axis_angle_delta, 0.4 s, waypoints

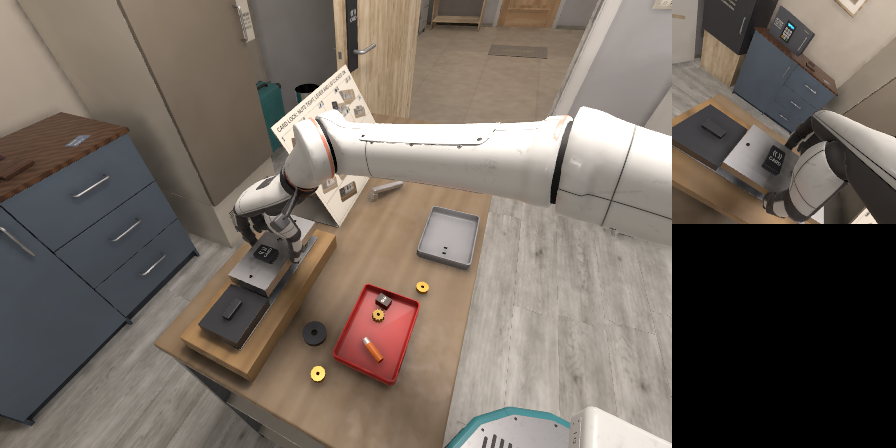R 806 -31 100, 1 1 -100, 99 11 1, 55, tips 22 15 177, 20 119 178, 9 64 89, -14 61 80, -31 59 72. Base. Camera 444 241 581, 41 -58 -70, -85 -53 -7

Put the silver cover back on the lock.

position: -0.1 0.0 -1.2; rotation: 0.30 0.64 0.71 0.7; gripper: 4.0; thumb: 0.2 5.2 -1.3; index: 0.6 -5.2 -1.3; middle: 0.0 0.0 0.1; ring: 0.0 0.0 0.0; little: 0.1 0.0 0.0
base: 0.0 0.0 0.0
